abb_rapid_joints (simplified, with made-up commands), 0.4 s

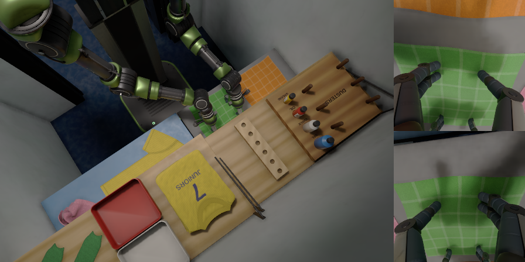R joints -49 12 64 143 54 66, 442 110 1, 0 0 -100, -100 1 0, 69, tips 0 -44 145, 12 42 146, -12 42 146. L joints 10 -10 90 13 -41 159, 446 272 0, 0 0 -100, 100 -5 0, 69, tips 0 44 146, 12 -43 146, -12 -43 146. Torso joints 679. Base. Camera 664 -109 1376, -16 10 -98, 57 82 0
T_ROB_R: MoveAbsJ [-48.8,12.3,63.8,142.7,53.9,66.0], v10, fine, tool0;
T_ROB_R: g_MoveTo 68.9;
T_ROB_R: Set_thumb [0.0,-43.6,145.3];
T_ROB_R: Set_index [11.5,42.4,146.5];
T_ROB_R: Set_middle [-11.5,42.4,146.5];
T_ROB_L: MoveAbsJ [10.4,-10.3,89.6,13.1,-40.7,159.4], v10, fine, tool0;
T_ROB_L: g_MoveTo 69.2;
T_ROB_L: Set_thumb [0.0,43.6,145.6];
T_ROB_L: Set_index [11.5,-42.7,146.4];
T_ROB_L: Set_middle [-11.5,-42.6,146.5];
Set_torso [679.1];
Set_base [0.0,0.0,0.0];

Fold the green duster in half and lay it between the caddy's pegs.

T_ROB_R: MoveAbsJ [-48.8,12.5,63.1,142.4,53.4,66.5], v10, fine, tool0;
T_ROB_R: Set_thumb [0.0,-43.9,145.3];
T_ROB_R: Set_index [11.5,42.7,146.5];
T_ROB_R: Set_middle [-11.5,42.8,146.5];
T_ROB_L: MoveAbsJ [10.3,-10.2,88.7,13.2,-40.0,159.3], v10, fine, tool0;
T_ROB_L: g_MoveTo 69.7;
T_ROB_L: Set_thumb [0.0,43.9,145.6];
T_ROB_L: Set_index [11.5,-43.2,146.4];
T_ROB_L: Set_middle [-11.5,-42.9,146.5];
Set_base [0.0,0.1,0.0];
